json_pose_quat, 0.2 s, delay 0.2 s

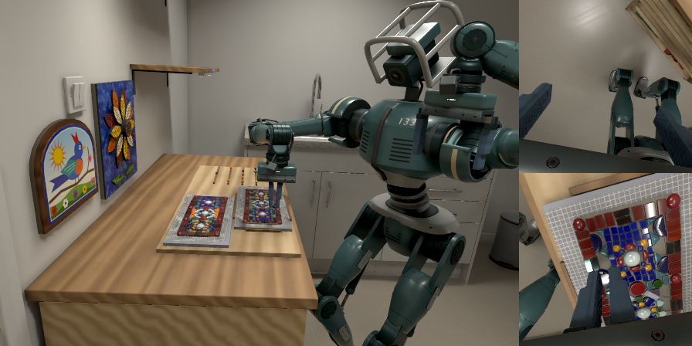R 415 -138 64, 0 -1 -100, 84 -54 0, 9. L 329 292 307, 0 0 -100, 0 -100 0, 110. Base. Camera 995 629 449, -54 -79 -29, -84 55 5
{"right": {"position": [0.415, -0.138, 0.064], "rotation": [0.003, 0.878, 0.478, -0.003], "gripper": 0.009}, "left": {"position": [0.329, 0.292, 0.307], "rotation": [0.000, 1.000, 0.000, 0.000], "gripper": 0.110}, "base": [0.000, 0.000, 0.000]}

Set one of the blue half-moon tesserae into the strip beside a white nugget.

{"right": {"position": [0.415, -0.136, 0.053], "gripper": 0.000}}
